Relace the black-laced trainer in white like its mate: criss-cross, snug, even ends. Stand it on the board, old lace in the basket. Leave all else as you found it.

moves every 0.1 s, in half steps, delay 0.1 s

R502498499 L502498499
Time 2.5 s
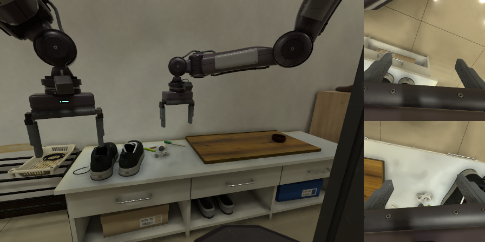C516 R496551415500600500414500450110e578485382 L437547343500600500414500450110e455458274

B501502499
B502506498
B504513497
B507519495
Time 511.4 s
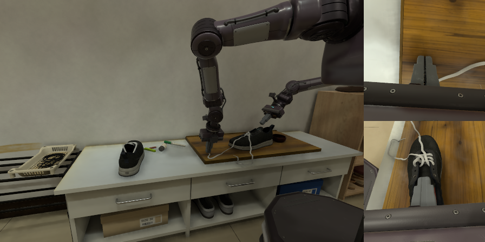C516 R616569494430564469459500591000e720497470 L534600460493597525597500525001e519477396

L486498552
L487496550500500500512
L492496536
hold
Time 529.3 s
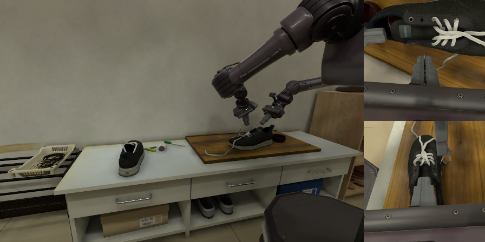C516 R616569494430564469459500591000e720497470 L597572496537590525414543472001e541509411

hold
hold
hold
hold
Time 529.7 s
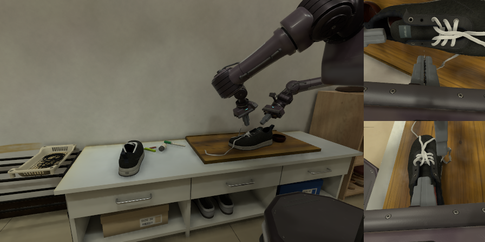C516 R616569494430564469459500591000e720497470 L597572496537590525414543472001e541509411

hold
hold
hold
hold
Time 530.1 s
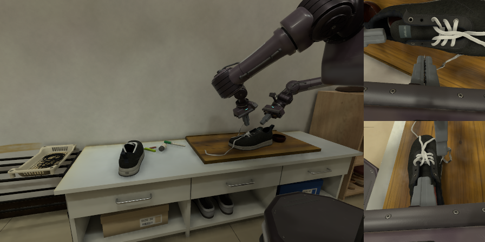C516 R616569494430564469459500591000e720497470 L597572496537590525414543472001e541509411

hold
L506494492
L512492484
L509494487
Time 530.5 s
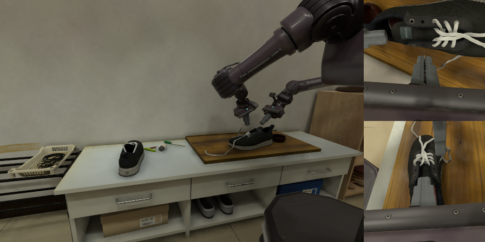C516 R616569494430564469459500591000e720497470 L598571494537590525414543472001e541510410

L503498495
L502504499
L506508498
L508510498
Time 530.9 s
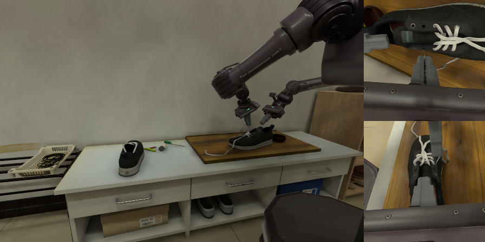C516 R616569494430564469459500591000e720497470 L599572494537590525414543472001e541510410

L508510498
hold
hold
hold
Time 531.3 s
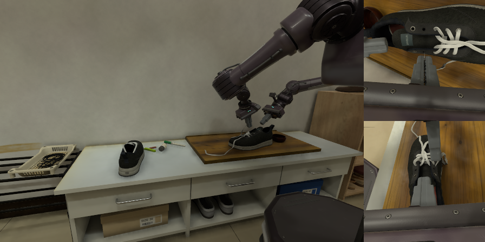C516 R616569494430564469459500591000e720497470 L600574494537590525414543472001e542511410

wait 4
R490510495508500483500
R481524491516500468500
R481528493516500468500
R490528495512502476500
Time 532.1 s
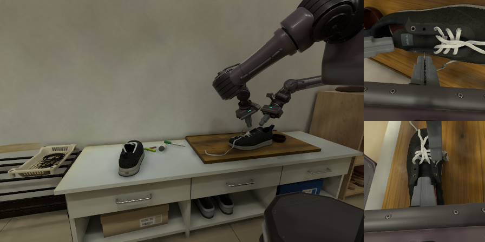C516 R614573493441576473459500591000e714495473 L600574494537590525414543472001e542511410

R499530498506502486500
R507534502 L502500499498502499500
R509534504 L502502501490508493500
R509532502 L503504503479514485500e518478549
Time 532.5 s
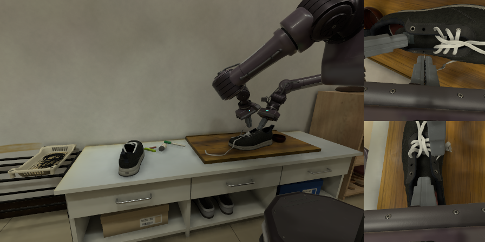C516 R614580493448582477460500592000e710496473 L600574494538590523414544473001e543510412

R506518500 L501504504476516482500e521466563
L499504502477516484500e524462566
L500502500477514484500e532460568
R499498498 L501500502477514484500
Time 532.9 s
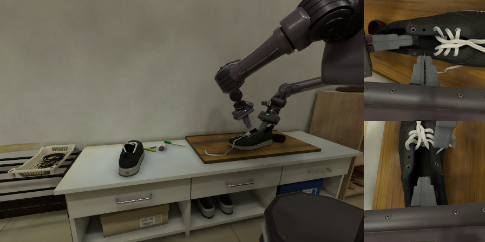C516 R615583493447582477460500592000e710497472 L600576495551586501417550474001e548502426

L501502502479512485500e559458574
L505506496479512485500e577448577
L507506494482508489500e585450571
L505504496488504493500e580462552
